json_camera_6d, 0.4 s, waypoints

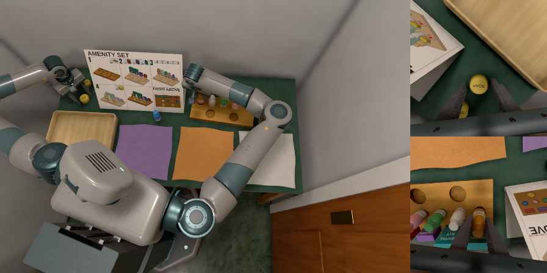R -21 -192 1217, 7 16 99, -93 -34 12, 31. L -607 -196 1278, 0 34 94, -69 68 -25, 60. Base. Camera 1161, 0 -34 -94
{"right": {"position": [-0.021, -0.192, 1.217], "rotation": [-0.356, 0.927, -0.120, -0.932, -0.342, 0.121], "gripper": 0.031}, "left": {"position": [-0.607, -0.196, 1.278], "rotation": [0.726, 0.647, -0.234, -0.688, 0.683, -0.247], "gripper": 0.060}, "base": [0.000, 0.000, 0.000]}

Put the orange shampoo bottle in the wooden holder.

{"right": {"position": [-0.023, -0.190, 1.221], "rotation": [-0.354, 0.929, -0.110, -0.932, -0.340, 0.126], "gripper": 0.028}, "left": {"position": [-0.607, -0.196, 1.278], "rotation": [0.726, 0.647, -0.234, -0.688, 0.683, -0.247], "gripper": 0.060}, "base": [0.000, 0.000, 0.000]}
